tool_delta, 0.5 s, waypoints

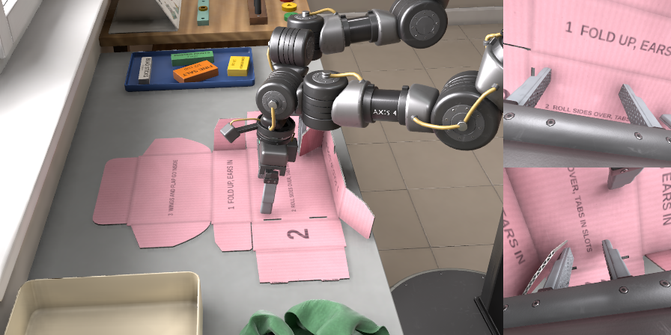R 54 752 1137, -5 97 -22, -100 -6 -5, 44. L 6 759 1001, -15 99 0, -3 0 100, 100. Base. Camera 775, -1 58 82, 100 3 0

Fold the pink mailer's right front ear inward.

R526461506501503500500 L498498513501500499501 B500500500
